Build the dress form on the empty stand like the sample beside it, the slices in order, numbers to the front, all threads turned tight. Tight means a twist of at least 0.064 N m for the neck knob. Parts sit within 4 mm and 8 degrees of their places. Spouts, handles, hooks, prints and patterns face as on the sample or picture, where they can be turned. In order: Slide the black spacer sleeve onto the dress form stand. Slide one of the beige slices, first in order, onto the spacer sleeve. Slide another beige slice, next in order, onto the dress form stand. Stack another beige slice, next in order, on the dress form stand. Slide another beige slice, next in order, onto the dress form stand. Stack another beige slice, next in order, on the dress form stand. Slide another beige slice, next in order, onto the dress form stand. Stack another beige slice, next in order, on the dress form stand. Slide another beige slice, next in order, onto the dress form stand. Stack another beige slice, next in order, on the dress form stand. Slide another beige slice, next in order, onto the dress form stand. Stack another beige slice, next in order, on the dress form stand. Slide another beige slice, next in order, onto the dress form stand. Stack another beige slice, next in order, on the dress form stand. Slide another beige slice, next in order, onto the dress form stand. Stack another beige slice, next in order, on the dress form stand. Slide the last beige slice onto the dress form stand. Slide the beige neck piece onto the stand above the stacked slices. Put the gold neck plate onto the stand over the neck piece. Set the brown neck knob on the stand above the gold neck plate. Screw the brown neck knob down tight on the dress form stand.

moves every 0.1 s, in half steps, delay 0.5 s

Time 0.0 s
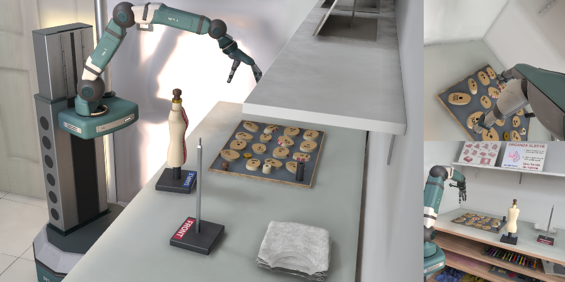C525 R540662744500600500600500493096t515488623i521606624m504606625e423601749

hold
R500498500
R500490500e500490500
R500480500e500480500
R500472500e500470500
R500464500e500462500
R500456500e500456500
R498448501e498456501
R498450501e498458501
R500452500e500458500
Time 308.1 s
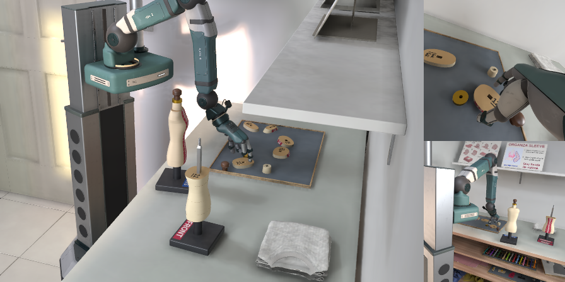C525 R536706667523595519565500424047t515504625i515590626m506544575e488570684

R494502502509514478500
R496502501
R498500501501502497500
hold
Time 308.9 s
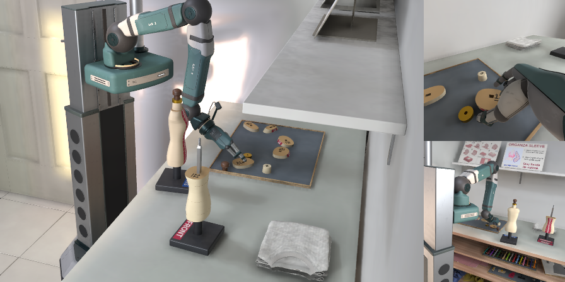C525 R534706668565573523533500405047t515504625i515590626m506544575e493582680

R511510489497498503500
R506518493497498503500
R501524497
R500522500
R500514500t500503500i500496500
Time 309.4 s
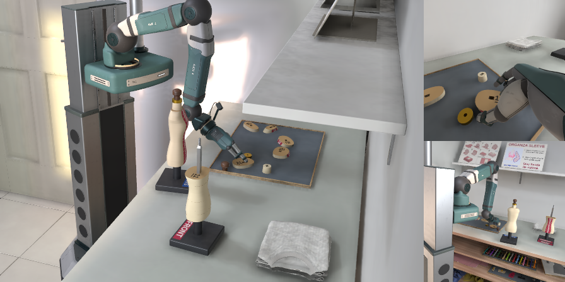C525 R535707667564574522533500406047t515504625i515590626m506543575e493582680

R500508500
Rt500503500
Rt500503500i500497500
Rt500503500i500496500
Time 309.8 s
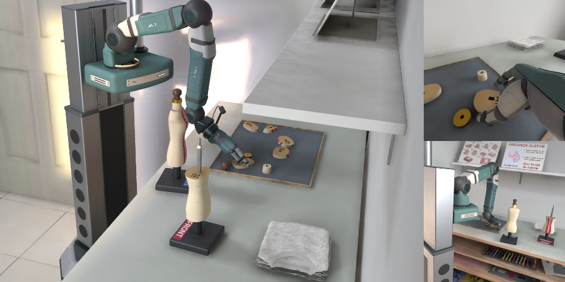C525 R537711666562576522535499406047t515504625i515590626m506543575e494586679

Rt500503500
Rt500503500i500496500
Ri500496500
Ri500497500m500500499
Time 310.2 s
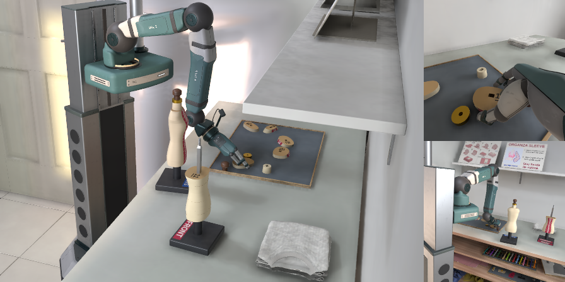C525 R537712665562575522535499406040t516508625i515584626m506543575e494587679

Rm500500497
R500500500498500501500t499503500i500497500
R500498500495494508500m500500497
R502498499492486520500m500500497
R506496500486476531500
R509496501482468537500
R509496501476460539500
R507496502473456536500
R505498502471452532500
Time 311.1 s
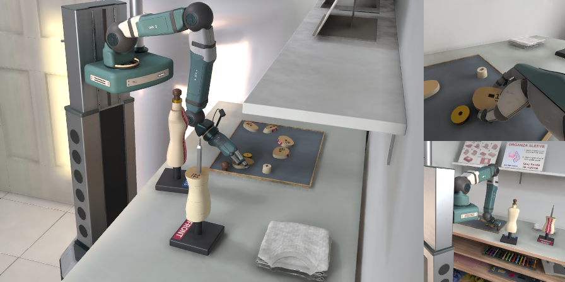C525 R537712665558579522538498407039t516509625i515582626m506544571e494585679

R506498504470450528500
R507498506469450524500
R507498506469448520500
R504500505466448519500
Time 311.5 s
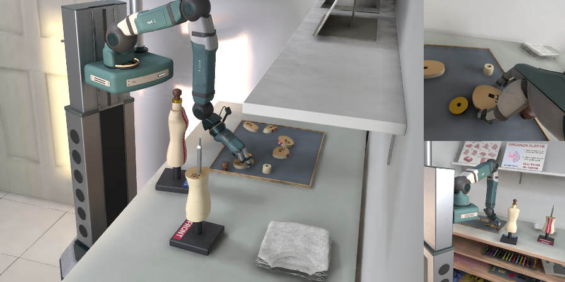C525 R537712665533592521557498418039t517509625i515582626m506544569e492578681

R502500506465448515500
R501500508463448509500
R499502509462448506500
R497504510459452505500
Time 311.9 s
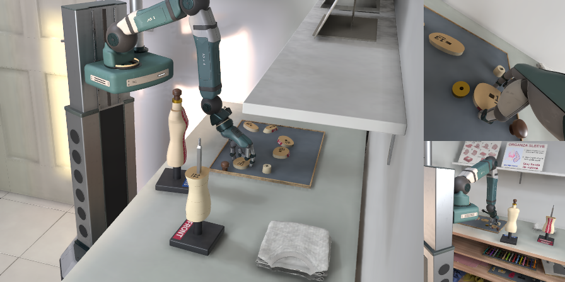C525 R537712666507599507583498444039t515509625i515582626m506544569e491575684

R496504508458452501500
R496504508454454496500
R495504508452458492500
R494506507455464487500
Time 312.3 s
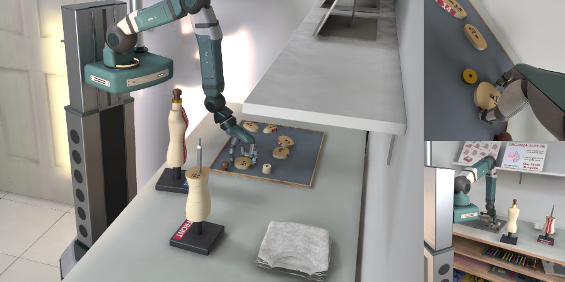C525 R538712666499598478599498485039t515509625i515582626m506544569e492575686

R493508505456472486500
R495506504465478487500
R497502503478488491500
R500498500495498498500
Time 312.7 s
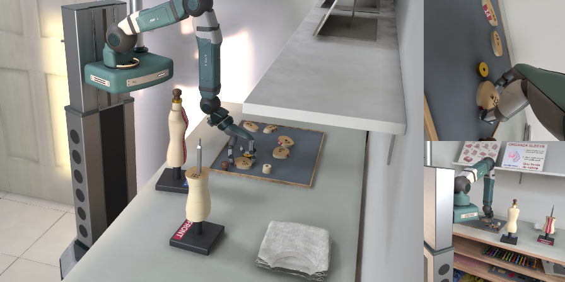C525 R538712666512585449598498520039t515509625i515582626m506544569e495579688

R501496497508504504500
R503494497517510506500
R501492497522512509500
R501492497520512508500t501503500i501496500m500500499
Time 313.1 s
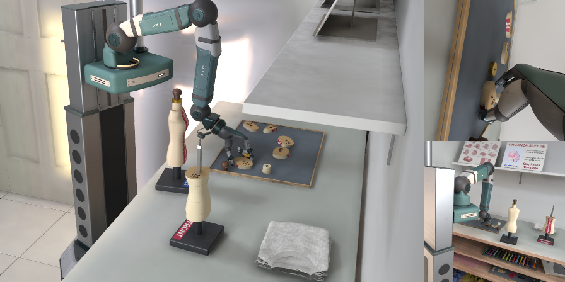C525 R537713667529568432592499538039t515509625i515582626m506544569e499586688

R501492497515508505500
R502486499
R500480500503502501500
R500478500
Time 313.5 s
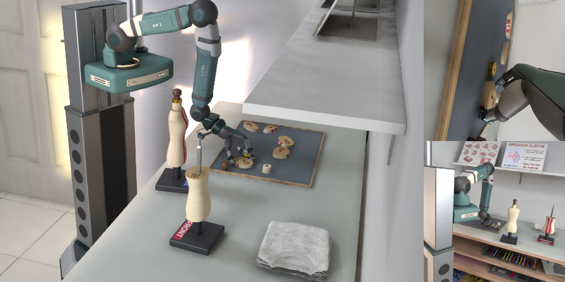C525 R537712667526571435594498535039t515509625i515582626m506544569e497583688

R500482500
R500488500
hold
hold
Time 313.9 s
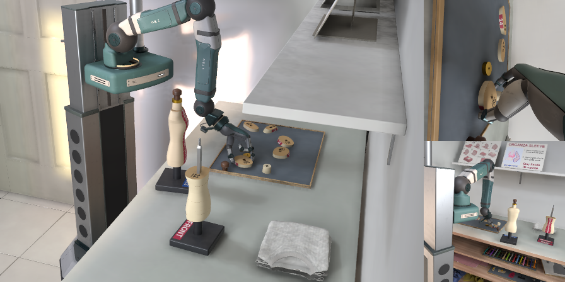C525 R537710667520577440595499530039t516509625i516582626m506544568e496579688

hold
R499486498
R499468496
R496448489500502500500
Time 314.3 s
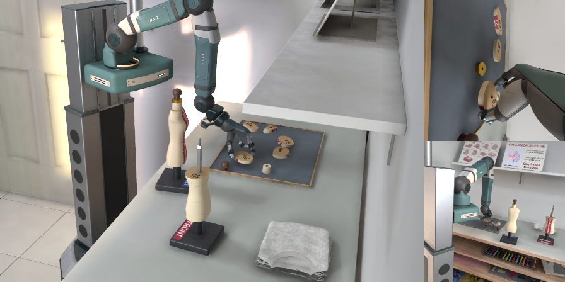C525 R537707667520578440595499530039t516509625i516582626m506544568e494576689

R494434479500506500500
R489424459500510500500
R483422442500514500500
R480426429500516500500
